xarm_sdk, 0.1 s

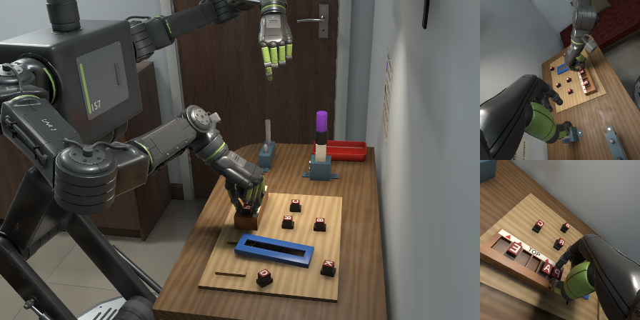R 456 -39 58, 1 0 -100, 99 14 1, 11, tips 15 28 124, 16 63 125, 6 45 62, -10 43 56, -22 41 51. L 427 217 283, 0 1 -100, -34 94 1, 20, tips 15 -22 124, 15 -71 125, 7 -43 74, -10 -40 66, -21 -39 60. Base. Camera 807 -883 625, -35 82 -44, 93 37 -5
right.set_servo_cartesian([455.9, -39.0, 58.3, 179.5, 0.2, 98.2])
right.set_gripper_position(97)
right.move_thumb(15.1, 28.1, 123.9)
right.move_index(15.6, 63.3, 125.2)
right.move_middle(6.1, 44.9, 62.3)
right.move_ring(-9.9, 43.4, 55.6)
right.move_little(-21.8, 41.4, 50.8)
left.set_servo_cartesian([426.6, 217.4, 282.9, 179.5, -0.1, -159.9])
left.set_gripper_position(174)
left.move_thumb(14.8, -22.4, 123.9)
left.move_index(15.0, -70.9, 125.3)
left.move_middle(6.6, -43.1, 73.7)
left.move_ring(-9.8, -39.9, 66.2)
left.move_little(-21.0, -38.9, 59.6)
base.move(0.0, 0.0, 0.0)

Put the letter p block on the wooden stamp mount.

right.set_servo_cartesian([456.4, -38.3, 66.6, 179.5, 0.2, 98.2])
right.set_gripper_position(181)
right.move_thumb(15.1, 22.2, 124.0)
right.move_index(15.1, 70.7, 125.3)
right.move_middle(6.0, 43.9, 68.4)
right.move_ring(-9.9, 40.8, 60.2)
right.move_little(-20.8, 38.8, 54.9)
left.set_servo_cartesian([426.5, 217.2, 283.0, 179.5, -0.1, -159.9])
left.move_index(15.0, -70.7, 125.3)
left.move_middle(6.6, -43.3, 73.5)
left.move_ring(-9.9, -40.2, 65.6)
left.move_little(-21.5, -39.0, 59.1)
